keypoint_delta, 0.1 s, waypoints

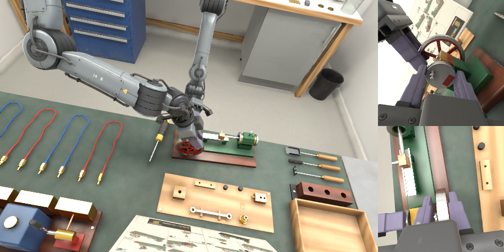R 119 657 440, 48 88 -3, -6 0 -100, 27. L 100 696 519, -6 0 -100, -30 95 2, 47. Base. Camera 768, 10 79 60, 99 -13 0

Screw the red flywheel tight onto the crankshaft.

R450499504532480497532480497 L500500501502492500496510500 B500500500
